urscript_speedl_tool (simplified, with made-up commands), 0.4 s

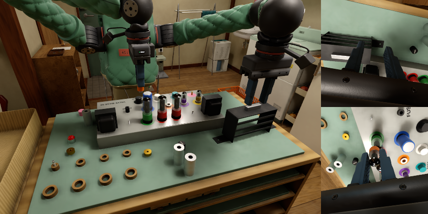R -63 250 575, 0 100 -1, -25 1 97, 19. L 264 260 476, 0 100 0, -97 0 -25, 36. Base. Camera 470, 0 51 86, 100 0 0

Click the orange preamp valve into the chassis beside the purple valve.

right: speedl(in_tool([-0.181, 0.126, 0.032, 0.00, -0.01, 0.00]), a=5)
right: rq_move(235)
left: speedl(in_tool([0.000, -0.001, 0.000, 0.00, 0.00, 0.00]), a=5)
left: rq_move(171)
set_base([0.000, 0.000, 0.000])
